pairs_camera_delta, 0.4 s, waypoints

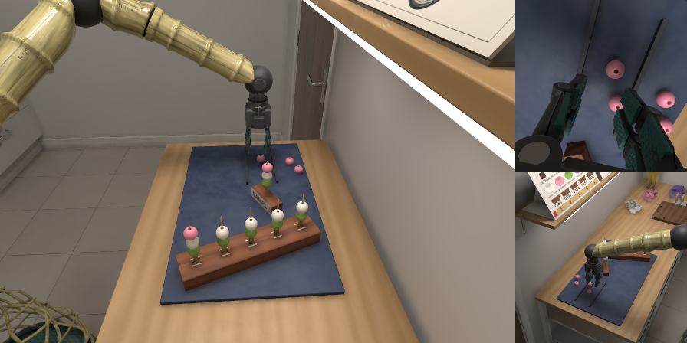R 1 -84 1040, 0 81 58, 100 -4 6, 46. Base. Camera 647, 0 -80 -59

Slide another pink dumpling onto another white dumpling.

position x=+12 y=+3 z=+43 rotation rx=+0.5 ry=+0.1 rz=-0.2 | base forward=+0 left=+0 turn_left=+0.0
